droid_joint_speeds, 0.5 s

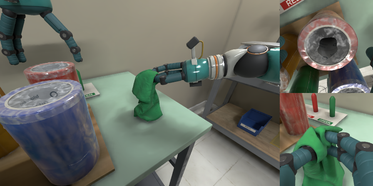R joints 44 50 -45 93 -57 30 -157, 527 -56 135, 34 90 -27, 94 -35 1, 0, tips 0 -10 144, 12 5 145, -12 5 145. L joints 94 62 -78 93 -80 87 -35, 492 215 204, -1 0 -100, 7 -100 0, 123, tips 0 71 146, 12 -70 147, -12 -70 147. Torso joints 484. Base. Head -2 30. Camera 198 -3 265, 87 -3 -50, -3 -100 0

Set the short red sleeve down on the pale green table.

[0.00, 0.00, 0.00, 0.00, 0.00, 0.00, 0.00, 1.00, 0.000, 0.000, 0.000, 0.000, 0.000, 0.000, 0.000, 0.000, 0.000, -0.14, -0.05, -0.05, 0.02, -0.12, -0.15, 0.03, 0.13, 0.000, -0.011, 0.000, 0.000, 0.014, 0.001, 0.000, 0.014, 0.001, 0.000, 0.000, 0.000, 0.000, 0.00, 0.00]
